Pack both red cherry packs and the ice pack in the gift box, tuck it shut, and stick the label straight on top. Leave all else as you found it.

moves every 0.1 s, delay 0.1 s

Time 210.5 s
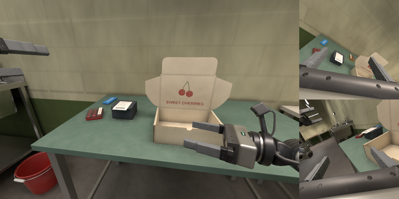C521 R527551319412507547548514587110e608591246 L426505329528507596588457478110e387568260 E493521

hold
E503510
E510534
E519562
E523578
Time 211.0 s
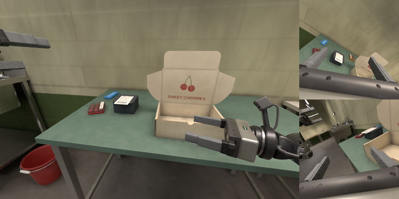C523 R528550319413507549549514586110e608590245 L427504330529507596587457477110e387567262 E493523

E521571
E514547
hold
hold
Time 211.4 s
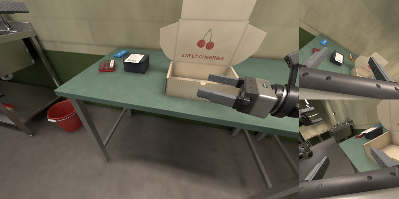C540 R537543318418507556557514581110e610583237 L437497338537507593585457469110e391560274 E499540

hold
hold
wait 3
L499498501501499499500
L497495502502498497500
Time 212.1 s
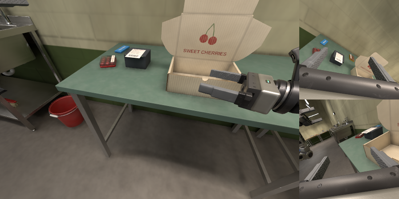C541 R537542318418507557557514581110e610583236 L437496338538507592585457469110e391559275 E499541

L495491503503497495500e498499498
L492487504505496493500e497498497
L489482505507495491500e497499497
L487477505509494489500e496499497
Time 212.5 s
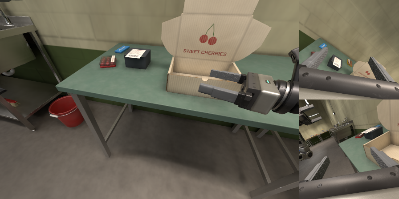C541 R537543318418507557557514581110e610583236 L435493339534500594583453470110e391559274 E499541

L485472504512493487500e496498496
L483469501514494486500e495499495
L483466498516495486500e495499495
L483463494519496486500e496498495
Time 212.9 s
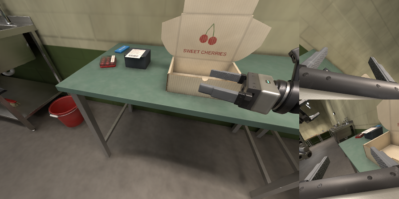C541 R537542318418507557557514581110e610583236 L428480341522476595575442468110e389558273 E499541

L485461490522497487500e495498494
L488461484523499489500e494498493
L494461479524502492500e494497494
L500463474525506495500e494497493
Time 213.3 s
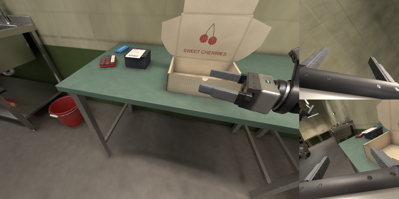C541 R537542318418507557557514581110e610583236 L423466337513449585567441454110e387557270 E499541

L508469470525509499500e493497492
L517476467524512504500e493497491
L527484467522514509500e493497491
L535495470518516515500e494496492
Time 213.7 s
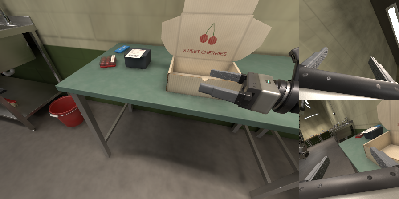C541 R537542318418507557557514581110e610583236 L427451323524420555557465425110e384555267 E499541

L542508474512517520500
L545521480506516525500e493495491
L546533487501515529500e493494491
L544548498494513532500e493494490
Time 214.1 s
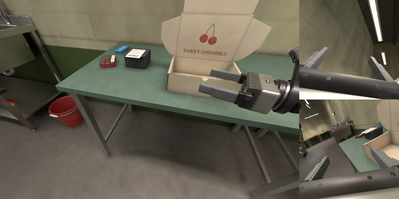C541 R537542318418507557557514581110e610583236 L445456313559427534543493410110e381553263 E499541

L537559505487510533500e494494491
L528569512481506534500e494494491
L516577519476500534500e494493490
L502580523472495533500e494493490
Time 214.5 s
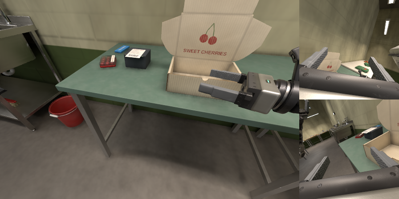C541 R537542318418507557557514581110e610583236 L459482316589470535535492407110e378551259 E499541

L487581525470489531500e494492490
L474579525469484529500e495493492
L462574522469479526500e496493493
L452567518470475524500e495493492
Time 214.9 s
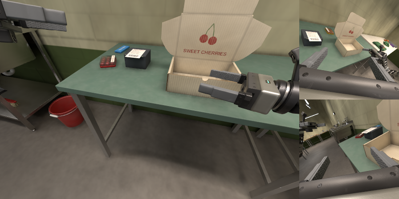C541 R537543318418507557557514581110e610583236 L452516326581528551558473423110e376549255 E499541

L445560512472472521500e497493494
L441550507475469519500e497494494
L440541502478468516500e497494494
L441533497481469514500e497495494
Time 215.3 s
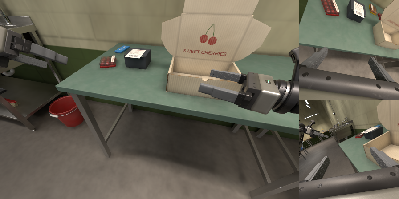C541 R537542318418507557557514581110e610583236 L429540331543569558590473467110e374546251 E499541

L444525493484470513500e498496496
L449519490487471512500e498496496
L456513488490474510500e499498497
L463509488492478508500e499498497
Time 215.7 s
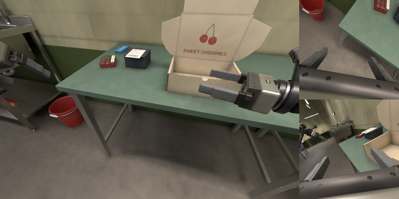C541 R537542318418507557557514581110e610583236 L405550328504586551598487514110e373544249 E499541

L469506489494481507500e499498498
L476504490496484506500e499498498
L483501492497489504500e500500500
L490500495498494503500e500499500
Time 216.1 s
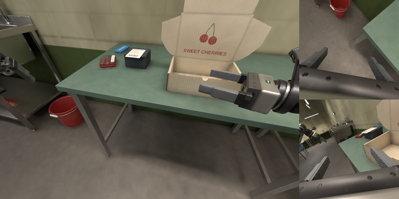C541 R537542318418507557557514581110e610583236 L393552323483589543592498540110e373543247 E499541

L496501498499497501500
hold
hold
R520501506496499494500
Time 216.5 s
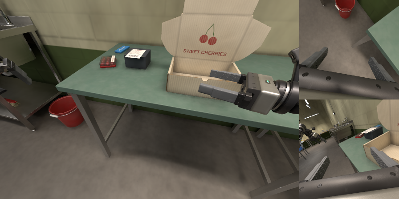C541 R537543318418507557557514581110e610583236 L391553322480589541590500544110e373543247 E499541

R540502512493498487500
R550501515492498484500
R549502516492498485500
R549504515492498485500
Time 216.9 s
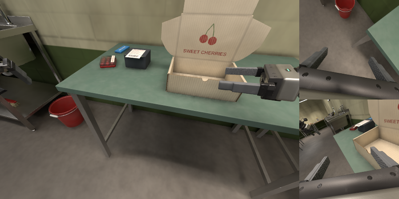C541 R553543323419526553557511581110e616574239 L391553322481589541590500543110e373543247 E499541

R550505513491498484500
R551506511491499484500
R551507509492499484500
R551509506492499485500
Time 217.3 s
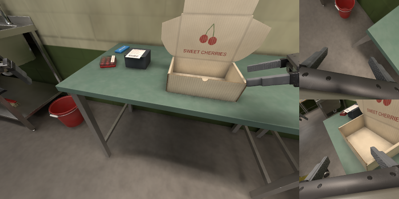C541 R572545327426547547557509581110e624559242 L391553322481589541590500543110e373543247 E499541

R552508504492499484500
R553508501492499484500e506469504
R554508498492499484500e502481508
R554509496492500484500e499491514
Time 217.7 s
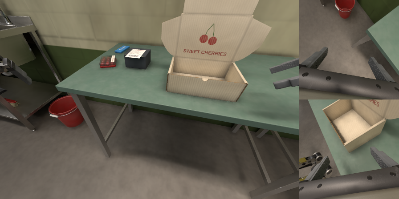C541 R597549329440570538557505582110e628544244 L391552322481589541590500543110e373543248 E499541

R554508495492500484500
R553507494492499484500
R549506495493499484500e497492517
R530504498495500490500
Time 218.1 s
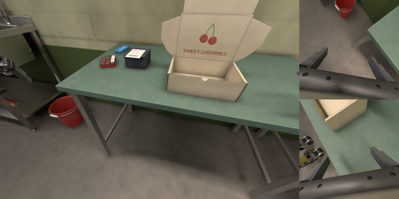C541 R620552326457586528557502582110e627541250 L391552322481589541590500543110e373543248 E499541

R511502500498500496500
hold
hold
hold
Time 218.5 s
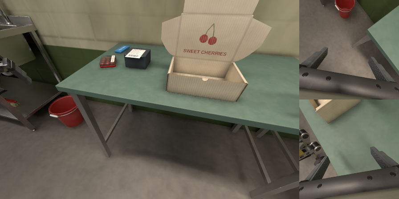C541 R625553326462589525557501582110e626540253 L391553322481589541590500543110e373543247 E499541

hold
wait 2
R500500501
hold
hold
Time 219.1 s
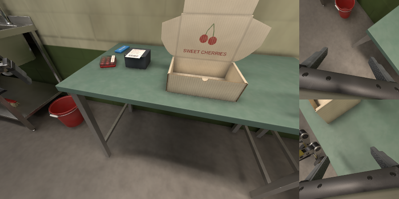C541 R625553326462589525557501582110e626540253 L391553322481589541590500543110e373543248 E499541

hold
B503500498
B511500494
B523500488
R500501501500500499500 B536499481
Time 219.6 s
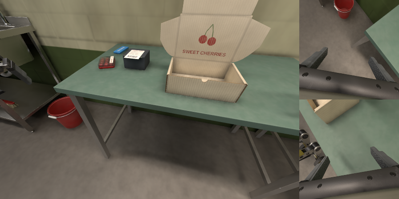C541 R625552326462589526557500582110e626540253 L391552323481589541590500543110e372543246 E499541

B546499475
R501501500 B555499470
L500500501 B561498467
B565498464
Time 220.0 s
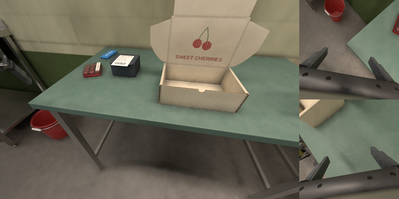C541 R625552326463589526557500582110e626540251 L391552323481589541590500543110e372543243 E499541

L501500501 B566498463
B566498464
B562498466
B556498469
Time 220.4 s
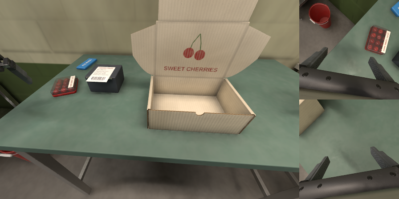C541 R625553326463589526557500582110e626539251 L392552323481589541590500543110e373543243 E499541

B548498473
B539499479
B528500485
R499499500 L499500498 B515500491
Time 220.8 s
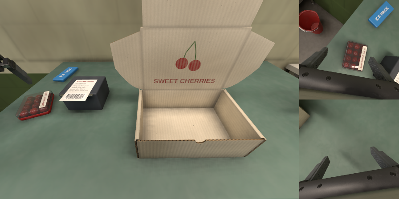C541 R625553326463589526557500582110e626539251 L391553323481589541590500543110e373543246 E499541

hold
hold
L500499500
hold
